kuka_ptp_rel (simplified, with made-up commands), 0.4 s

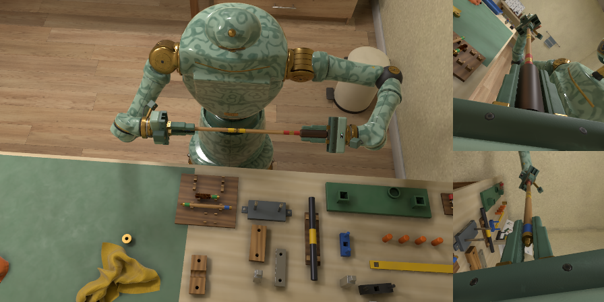R joints 49 27 1 127 -92 91 -153, 433 -113 259, -4 100 0, -19 -1 98, 12. L joints 1 85 24 118 -27 75 113, 422 246 259, 2 -100 -1, -84 -2 54, 25. Torso joints 162. Base. Camera 1042 39 1295, -46 -3 -89, -7 100 0

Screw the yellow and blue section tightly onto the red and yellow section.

R: PTP_REL {A1 -1.24, A2 -1.10, A3 1.42, A4 1.79, A5 -1.61, A6 0.89, A7 43.29}
R: GRIP(0.0)
L: PTP_REL {A1 7.42, A2 -2.15, A3 -6.32, A4 -0.03, A5 -2.30, A6 0.17, A7 -39.93}
L: GRIP(0.0)
SET_torso({t1 0.9})
